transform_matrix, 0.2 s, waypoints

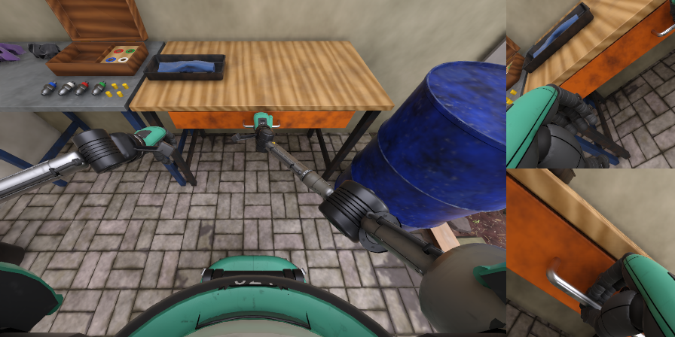R 713 -22 708, 50 0 -86, 86 2 50, 0, tips 13 42 123, 19 49 123, 4 49 122, -12 46 120, -27 56 109. L 461 257 840, 15 -1 -99, -99 0 -15, 39, tips 15 -20 125, 21 -74 125, 4 -74 125, -13 -75 122, -28 -76 109. Base. Head 0 49. Camera 141 0 1256, 54 0 -84, 0 -100 0
right matrix: -0.018 0.865 0.502 0.713 1.000 0.020 0.001 -0.022 -0.009 0.502 -0.865 0.708; gripper: 0.000; thumb: 0.013 0.042 0.123; index: 0.019 0.049 0.123; middle: 0.004 0.049 0.122; ring: -0.012 0.046 0.120; little: -0.027 0.056 0.109
left matrix: 0.003 -0.989 0.148 0.461 -1.000 -0.004 -0.007 0.257 0.007 -0.148 -0.989 0.840; gripper: 0.039; thumb: 0.015 -0.020 0.125; index: 0.021 -0.074 0.125; middle: 0.004 -0.074 0.125; ring: -0.013 -0.075 0.122; little: -0.028 -0.076 0.109
base: 0.000 0.000 0.000
head: 0.001 0.852

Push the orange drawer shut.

right matrix: -0.015 0.866 0.500 0.714 1.000 0.017 0.001 -0.023 -0.008 0.500 -0.866 0.711; thumb: 0.016 0.045 0.122; index: 0.020 0.053 0.124; middle: 0.004 0.056 0.124; ring: -0.013 0.054 0.121; little: -0.027 0.059 0.109
left matrix: 0.003 -0.989 0.148 0.461 -1.000 -0.004 -0.006 0.257 0.007 -0.148 -0.989 0.840; ring: -0.013 -0.074 0.121; little: -0.028 -0.077 0.109
